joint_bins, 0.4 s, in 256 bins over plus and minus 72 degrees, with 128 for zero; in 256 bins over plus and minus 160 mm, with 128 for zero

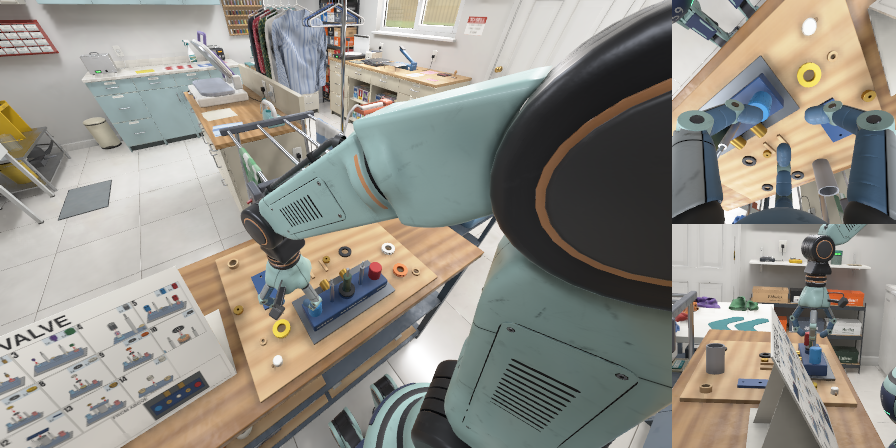R joints -18 -3 125 -5 49 -3, 314 102 145, 0 -1 -100, 92 40 0, 51, tips 0 -34 134, 29 17 134, -29 16 135. Torso joints 243. Base. Camera 43 165 634, 60 -39 -69, -55 -84 0

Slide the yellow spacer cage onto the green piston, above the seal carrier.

118 141 127 126 117 161 92 128 128 128 128 128 128 128 128 128 128 128 128 128
